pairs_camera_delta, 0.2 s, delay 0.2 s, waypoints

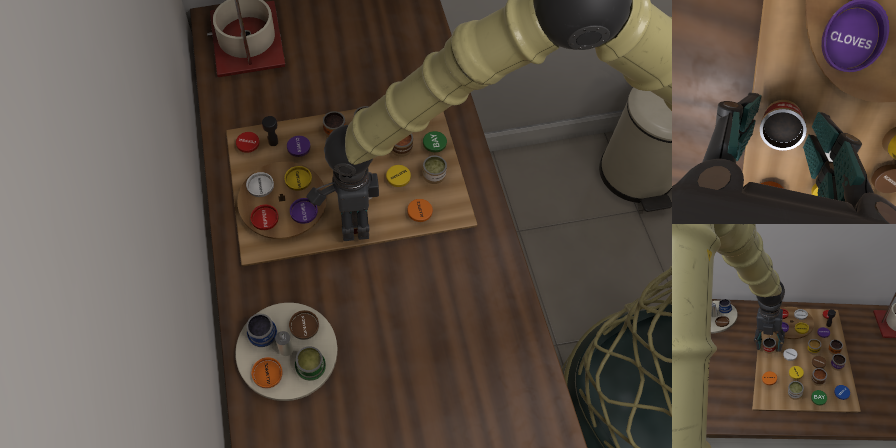R 36 -13 1503, 6 49 87, -8 -86 50, 64. Base. Camera 1341, -5 -50 -87

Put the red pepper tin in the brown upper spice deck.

position x=+0 y=+0 z=+0 rotation rx=+0.0 ry=+0.3 rz=+0.2 grip=-32 | base forward=+1 left=+0 turn_left=+0.0
